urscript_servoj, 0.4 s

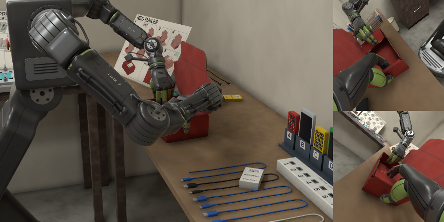R joints 42 32 -55 86 103 -59 -68, 440 -27 860, -3 37 -93, -5 93 37, 66, tips 15 9 125, 23 90 126, 6 88 125, -10 41 63, -22 40 57. L joints 83 53 -114 97 -60 39 114, 422 185 844, -1 1 -100, -4 100 1, 3, tips 16 -38 123, 23 -56 123, 6 -55 122, -10 -43 56, -22 -42 51. Torso joints 457. Base. Camera -49 -1480 1471, 27 90 -35, 96 -29 -1
servoj([0.7256, 0.5613, -0.9629, 1.4941, 1.7986, -1.0336, -1.1824]) # right
rq_move(81) # right
set_thumb([0.015, 0.009, 0.125]) # right
set_index([0.023, 0.090, 0.126]) # right
set_middle([0.006, 0.088, 0.125]) # right
set_ring([-0.010, 0.041, 0.063]) # right
set_little([-0.022, 0.040, 0.057]) # right
servoj([1.4513, 0.9258, -1.9858, 1.6896, -1.0458, 0.6822, 1.9835]) # left
rq_move(247) # left
set_thumb([0.016, -0.038, 0.123]) # left
set_index([0.023, -0.056, 0.123]) # left
set_middle([0.006, -0.055, 0.122]) # left
set_ring([-0.010, -0.043, 0.056]) # left
set_little([-0.022, -0.042, 0.051]) # left
set_torso([0.457])
set_base([0.000, 0.000, 0.0000])

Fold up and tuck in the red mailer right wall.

servoj([0.7756, 0.5662, -1.0169, 1.5249, 1.7001, -1.0444, -1.0738]) # right
rq_move(93) # right
set_thumb([0.015, 0.011, 0.124]) # right
set_index([0.023, 0.087, 0.125]) # right
set_middle([0.006, 0.086, 0.125]) # right
set_little([-0.021, 0.040, 0.057]) # right
servoj([1.4401, 0.9240, -1.9862, 1.6825, -1.0431, 0.6779, 1.9747]) # left
rq_move(255) # left
set_thumb([0.019, -0.073, 0.105]) # left
set_index([0.022, -0.046, 0.119]) # left
set_middle([0.005, -0.036, 0.109]) # left
set_little([-0.022, -0.041, 0.052]) # left
set_base([0.000, 0.000, -0.0001])
